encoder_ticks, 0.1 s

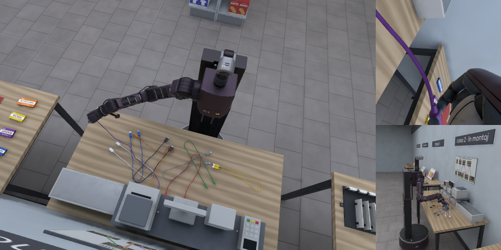R joints -17 40 55 94 13 -63 -29, 244 -698 974, -29 -65 -70, 91 -41 1, 3, tips 15 26 91, 16 46 93, 5 38 53, -9 35 47, -18 35 42. Torso joints 731. Base. Camera 739 -66 2210, -43 -4 -90, -22 97 6
1855,2506,2675,3123,2198,1327,1714,3,15,26,91,16,46,93,5,38,53,-9,35,47,-18,35,42,731,0,0,2048

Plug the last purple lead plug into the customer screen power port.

1855,2508,2679,3125,2201,1323,1712,0,18,48,76,22,23,72,5,38,53,-9,35,47,-18,35,43,705,0,0,2048
